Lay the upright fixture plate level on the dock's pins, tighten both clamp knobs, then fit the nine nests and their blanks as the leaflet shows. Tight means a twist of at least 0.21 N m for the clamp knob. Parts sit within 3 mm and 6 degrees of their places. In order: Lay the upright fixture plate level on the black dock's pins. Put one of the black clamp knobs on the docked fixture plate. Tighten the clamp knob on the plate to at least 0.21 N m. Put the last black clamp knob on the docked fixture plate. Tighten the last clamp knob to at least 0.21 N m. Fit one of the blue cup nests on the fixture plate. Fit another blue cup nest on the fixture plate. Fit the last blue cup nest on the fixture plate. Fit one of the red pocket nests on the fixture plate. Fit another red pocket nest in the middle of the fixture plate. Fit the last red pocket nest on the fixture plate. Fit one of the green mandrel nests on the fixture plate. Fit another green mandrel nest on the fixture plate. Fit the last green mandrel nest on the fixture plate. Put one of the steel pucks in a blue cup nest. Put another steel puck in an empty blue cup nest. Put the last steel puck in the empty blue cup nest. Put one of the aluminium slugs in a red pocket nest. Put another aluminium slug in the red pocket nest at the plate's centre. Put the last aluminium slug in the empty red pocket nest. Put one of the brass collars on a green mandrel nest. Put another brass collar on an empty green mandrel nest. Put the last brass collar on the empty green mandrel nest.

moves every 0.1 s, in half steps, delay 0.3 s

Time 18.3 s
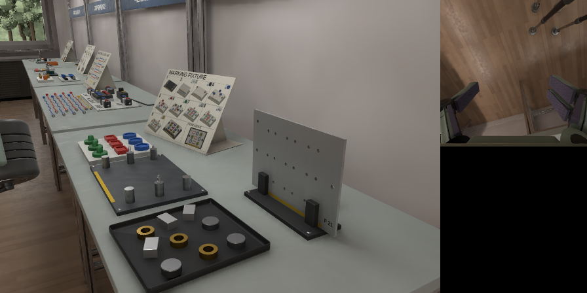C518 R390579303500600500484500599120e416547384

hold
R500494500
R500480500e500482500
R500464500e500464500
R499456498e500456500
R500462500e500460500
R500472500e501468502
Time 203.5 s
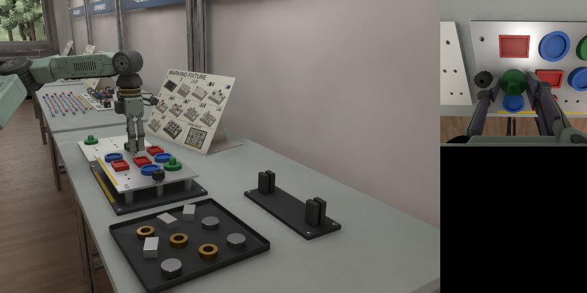C518 R434587524499600500548500412050e346537541

hold
hold
R498498501
hold
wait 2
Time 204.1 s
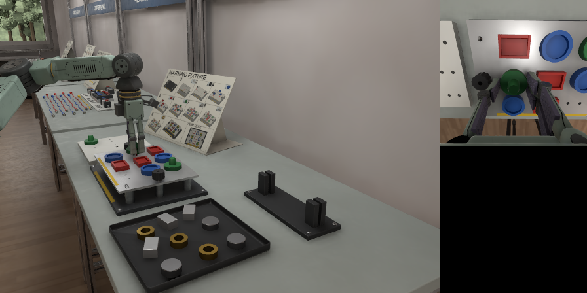C518 R434588524500600500548500412050e346537541

R500502500
R500506500
R500510500
R502510499
R502510499
R500508500
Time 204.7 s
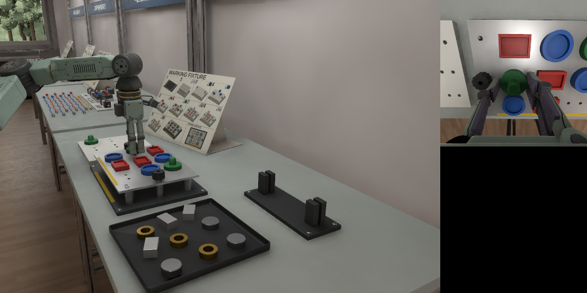C518 R433589524500600500548500412050e345538541

R498510501
R498510501
R500508500
hold
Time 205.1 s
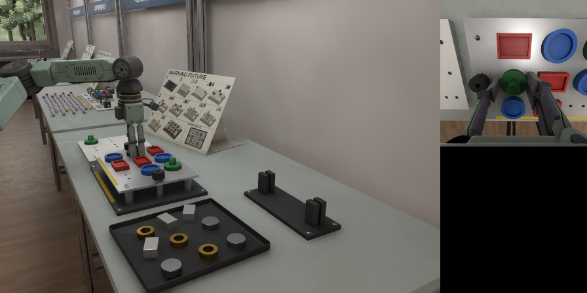C518 R434591524500600500548500412050e345539542

hold
R500502500500500500515
R500502500500500500511
hold
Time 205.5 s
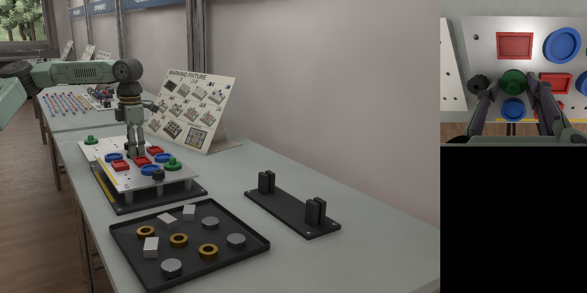C518 R434592524500600500548500412050e345539542

hold
hold
hold
R500486500
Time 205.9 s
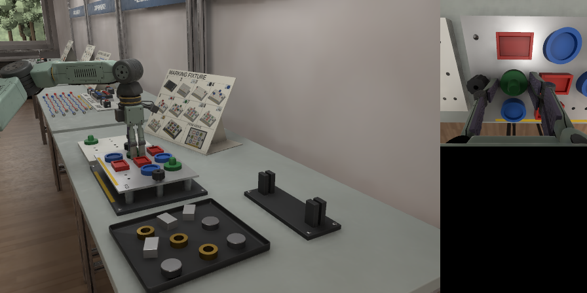C518 R434592524500600500548500412061e345539542

R500464500
R489448513
R468442537
R449456560
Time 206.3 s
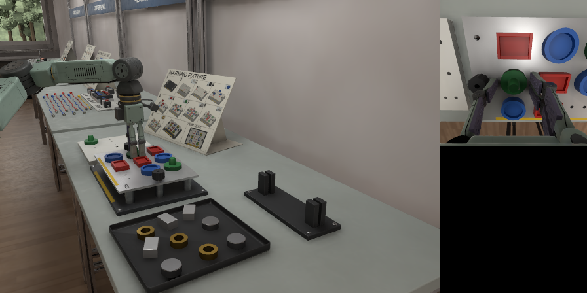C518 R434590524500600500548500412061e345538542

R437480574
R429496581500500500505
R427500582
R428500583
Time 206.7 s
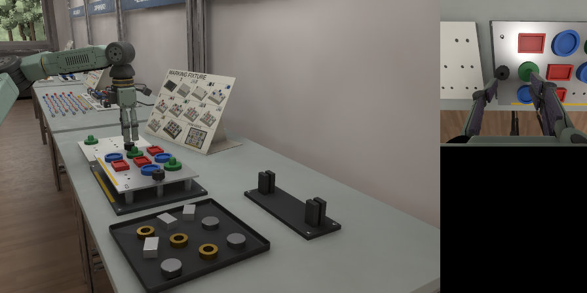C518 R426580533500600500548500412061e339535540

R430502582
R427502582
R427500582e458500483
R429500581e465484479
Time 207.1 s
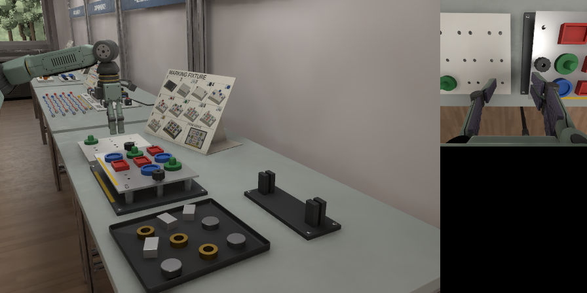C518 R408580554501600500548499412066e322540537

R428500583
R428500583
R428500583
R432510579
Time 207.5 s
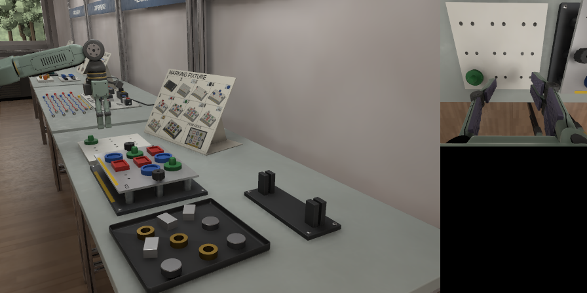C518 R393580572500600499548499412066e313540534

R442532566
R460544546
R483544522
R496532505
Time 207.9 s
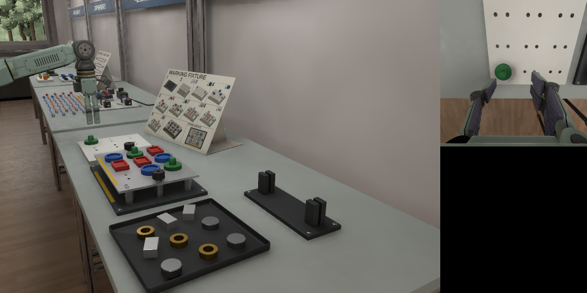C518 R380582587501600499548499412066e311542533

hold
R500502500
hold
hold
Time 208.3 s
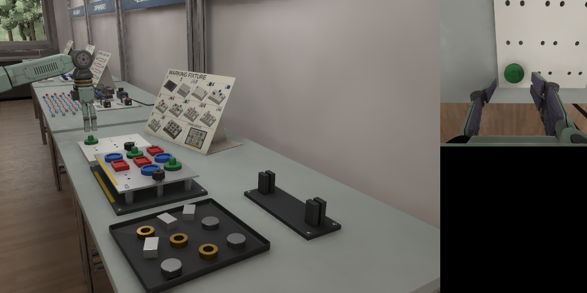C518 R376590591500600500548500412066e309547533

R502518499
R502536499
R500546500
R500546500
R500538500
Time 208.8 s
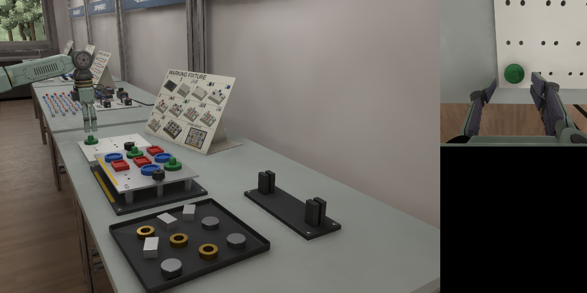C518 R376591591500600500548500412066e308547533

R500528500
R500514500
R500504500
hold
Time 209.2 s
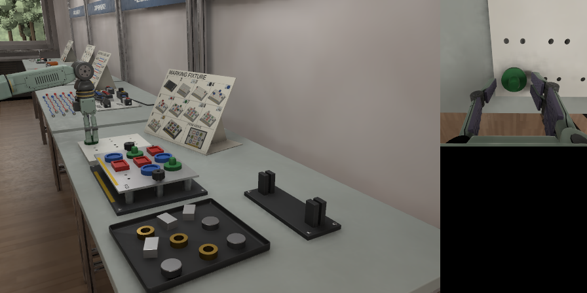C518 R376600591500600500548500412066e307552534

R500500500500502500474
hold
hold
hold
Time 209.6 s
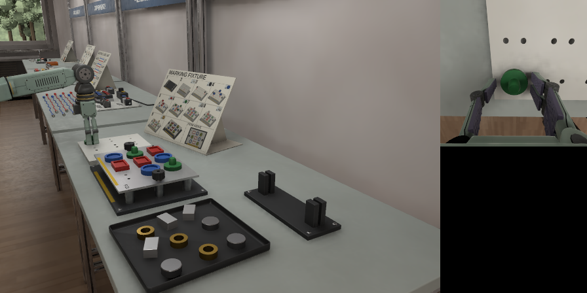C518 R376602591500600500548500412066e307553534

hold
hold
hold
hold
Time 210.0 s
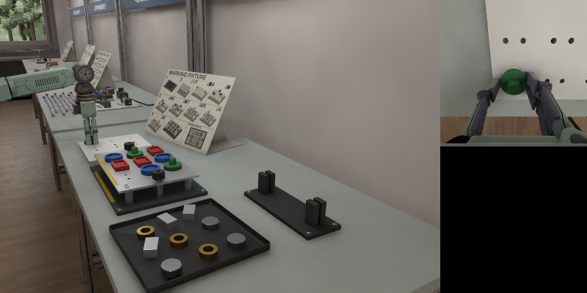C518 R376602591500600500547500412050e307553534

hold
hold
R500478500
R502452499
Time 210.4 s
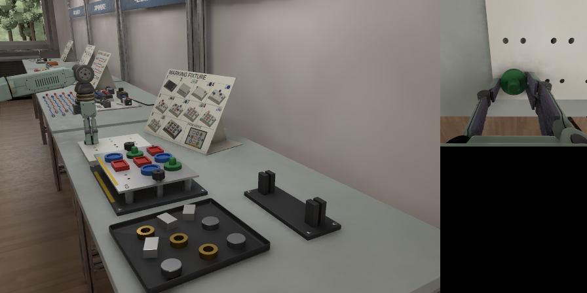C518 R376602591500600500547500412050e307553534

R504424495
R508412486
R522420462
R536444435
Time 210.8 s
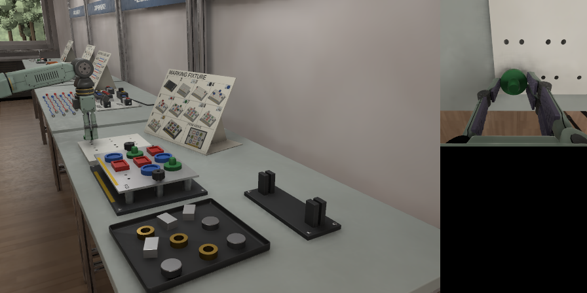C518 R376595591500600500547500412050e307550534

R548472419
R552490410
R552500407
R554500406
